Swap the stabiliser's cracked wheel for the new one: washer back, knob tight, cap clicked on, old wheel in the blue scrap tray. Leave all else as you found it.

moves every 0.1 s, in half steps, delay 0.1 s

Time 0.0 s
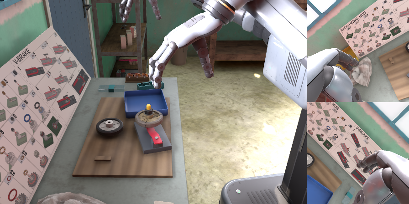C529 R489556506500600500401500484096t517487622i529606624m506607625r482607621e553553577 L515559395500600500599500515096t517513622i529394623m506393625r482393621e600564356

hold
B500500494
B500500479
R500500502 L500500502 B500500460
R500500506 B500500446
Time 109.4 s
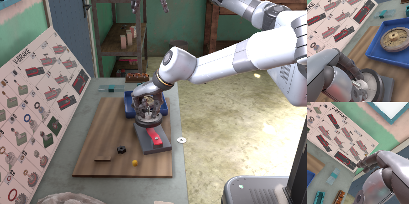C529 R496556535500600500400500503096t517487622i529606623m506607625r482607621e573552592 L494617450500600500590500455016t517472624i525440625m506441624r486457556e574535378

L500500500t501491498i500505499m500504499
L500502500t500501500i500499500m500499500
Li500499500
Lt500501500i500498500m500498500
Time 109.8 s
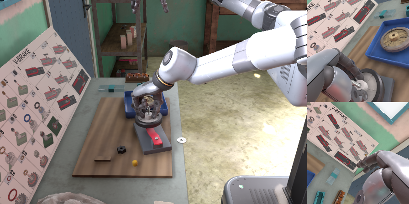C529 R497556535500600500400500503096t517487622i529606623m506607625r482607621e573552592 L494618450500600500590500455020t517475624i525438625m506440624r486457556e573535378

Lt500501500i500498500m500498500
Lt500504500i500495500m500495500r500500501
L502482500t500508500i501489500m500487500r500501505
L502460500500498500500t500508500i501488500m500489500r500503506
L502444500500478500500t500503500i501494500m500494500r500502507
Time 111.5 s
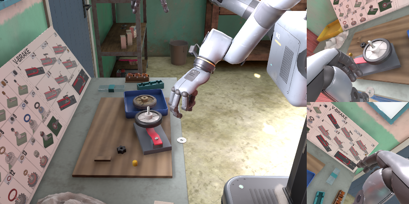C529 R497556535500600500400500503096t517487622i529606623m506607625r482607621e573553592 L523614447500600500576500564034t517479624i526428625m506428625r487460567e583503412

R498500496 L516514495500480500500e510480567
L518516499500482498500e505488556
L526524497500470500500e495496554
L536540496500448500500e462518532
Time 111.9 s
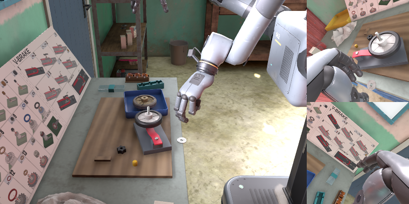C529 R496556535500600500400500503096t517487622i529606623m506607625r482607621e573552592 L527618446500600500563500578034t517479624i526428625m506428625r487460567e584500425

L532546496500434500500e443532523
L518540497500430500500
L508524500498446498500
L504510502498474498500
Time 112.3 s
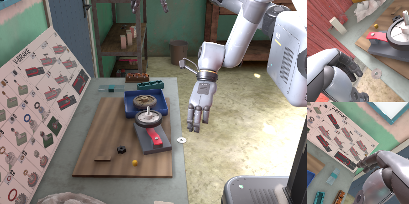C529 R496556535500600500400500503096t517487622i529606623m506607625r482607621e573553592 L532626445500600500521500598034t517479624i526428625m506428625r487460567e574506430

hold
hold
hold
hold
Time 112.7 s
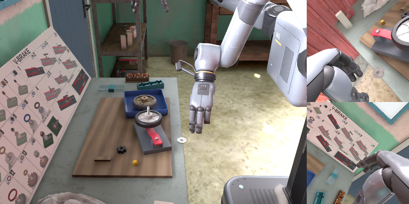C529 R496556535500600500400500503096t517487622i529606623m506607625r482607621e573553592 L532626446500600499518500598034t517479624i526428625m506428625r487460567e573507431

hold
hold
L498500500
hold
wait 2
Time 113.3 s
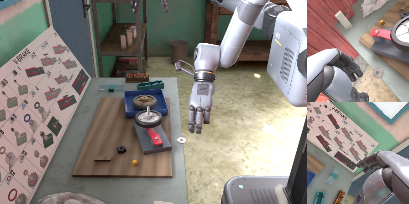C529 R496556535500600500400500503096t517487622i529606623m506607625r482607621e573553592 L532626446500600500519500598034t517479624i526428625m506428625r487460567e573507431

L502516500
L502534502
L500540502
L498538502
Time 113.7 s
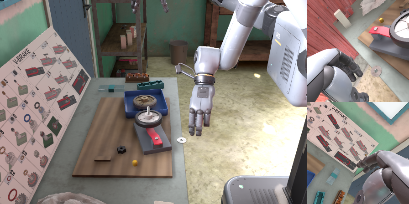C529 R496556535500600500400500503096t517487622i529606623m506607625r482607621e573553592 L532631446500600499519501598034t517479624i526428625m506428625r487460567e569510433

L496530502
L494520502
L492508500
L490502499
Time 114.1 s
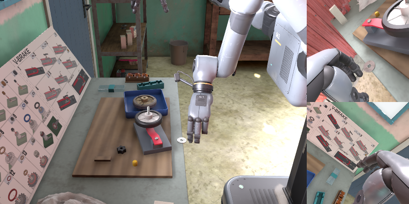C529 R496556535500600500400500503096t517487622i529606623m506607625r482607621e573553592 L531637446500600499519501598034t517479624i526428625m506428625r487460567e566513436

L488500499
L488500499
L490500499
L490500499
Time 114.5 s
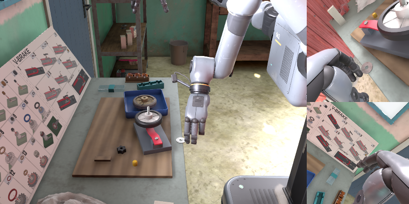C529 R496556535500600500400500503096t517487622i529606623m506607625r482607621e573553592 L528637446500600499519500598034t517479624i526428625m506428625r487460567e565513435

hold
hold
hold
hold
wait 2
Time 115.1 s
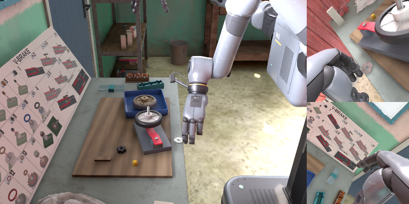C529 R496556535500600500400500503096t517487622i529606623m506607625r482607621e573553592 L527637446500600499519500598034t517479624i526428625m506428625r487460567e565514435

L502498502
hold
L500500500
hold
L500498500
L504486500
L506472498
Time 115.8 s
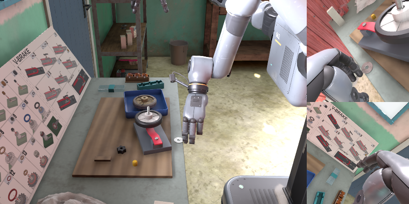C529 R496556535500600500400500503096t517487622i529606623m506607625r482607621e573553592 L527636446500600499519500598034t517479624i526428625m506428625r487460567e566513435

L500462498502494500500
L492462494502488500500
R500500500 L477474485500486500500
L463488476498482500500
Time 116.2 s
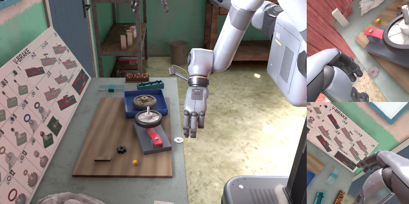C529 R497556535500600500400500503096t517487622i529606623m506607625r482607621e573553592 L527629445500600501513499599034t517479624i526428625m506428625r487460567e568510430

L463498474500482500500
L471500480500482500500
L485500489
hold
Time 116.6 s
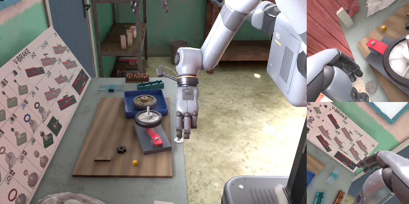C529 R496556535500600500400500503096t517487622i529606623m506607625r482607621e573553592 L520628441500600500500500600034t517479624i526428625m506428625r487460567e566513428

hold
hold
hold
Lt500504501i500495501m500504498
Lt500514501i502484502m500517487
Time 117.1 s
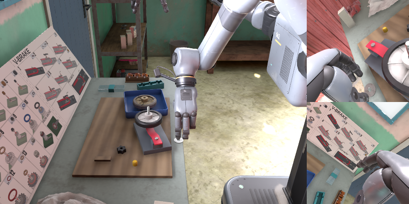C529 R496556535500600500400500503096t517487622i529606623m506607625r482607621e573553592 L519628441500600500500500600034t517479624i526428625m506428625r487460567e566513428

Lt500525500i502476501m500526470
Lt500529498i502473498m500523461
Lt500522497i502482497m500511469
Lm500503480
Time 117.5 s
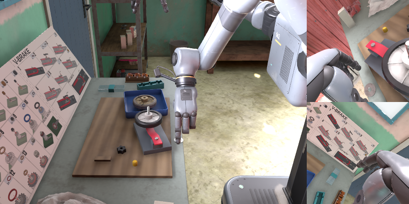C529 R496556535500600500400500503096t517487622i529606623m506607625r482607621e573553592 L519628441500600500500500600061t517505624i528400625m506455590r487460567e566513428

hold
Lm500500495
Lt501498501i500503501
L500502500t500492502i499508501
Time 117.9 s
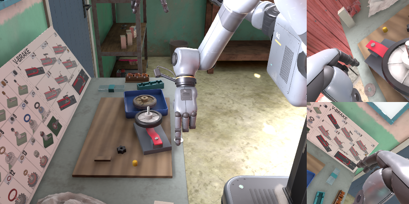C529 R496556535500600500400500503096t517487622i529606623m506607625r482607621e573553592 L519628441500600500500500600070t517513622i529396624m506456576r487460567e566513428

L500504500t500489502i499512501
L500504500t500490501i499511500
L500504500t500490498
L500506500t500490493i500505493
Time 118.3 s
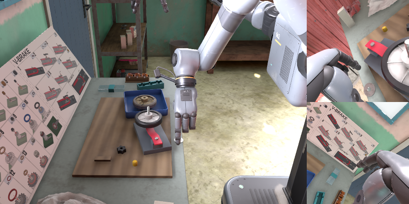C529 R496556535500600500400500503096t517487622i529606623m506607625r482607621e573553592 L519629441500600500500500600054t517502624i528409626m506456575r487460567e565513429

Lt500489488i499509487
L500504498t500488486i499511485
L502506500t500489489i499510489
L502506500t500489494i499509495
